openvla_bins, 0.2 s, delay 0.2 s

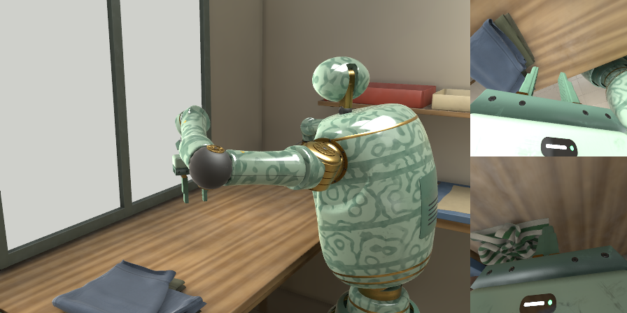R 332 71 2195, 7 93 36, -76 -18 62, 0. L -109 112 1373, 1 97 24, 96 -8 27, 41. Base. Camera 685, -1 -97 -25

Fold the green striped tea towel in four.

132 134 131 124 129 132 1 128 128 128 128 128 128 95 128 128 128
